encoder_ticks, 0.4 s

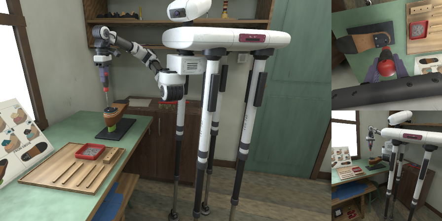R joints 87 110 -57 116 -58 108 -116, 565 -140 335, 2 -2 -100, 41 91 -1, 32. Torso joints 657. Base. Camera 567 874 521, -30 -89 -35, -95 31 2
3042,3298,1400,3368,1391,3274,725,32,657,0,0,2048

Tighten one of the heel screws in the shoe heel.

3040,3291,1405,3367,1392,3278,495,22,657,0,0,2048
